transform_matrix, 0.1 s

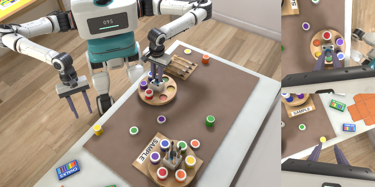R 547 -199 915, 33 5 -94, 17 -99 1, 52. L 418 182 893, 0 0 -100, -73 -69 0, 25. Base. Camera 1188 -25 1790, -61 9 -79, 22 97 -6
right matrix: 0.928 0.165 0.334 0.547 0.157 -0.986 0.051 -0.199 0.338 0.005 -0.941 0.915; gripper: 0.052
left matrix: 0.688 -0.725 0.003 0.418 -0.725 -0.688 0.000 0.182 0.002 -0.002 -1.000 0.893; gripper: 0.025
base: 0.000 0.000 0.000

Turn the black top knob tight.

left matrix: 0.688 -0.725 0.004 0.418 -0.725 -0.688 0.009 0.182 -0.004 -0.009 -1.000 0.893; gripper: 0.040
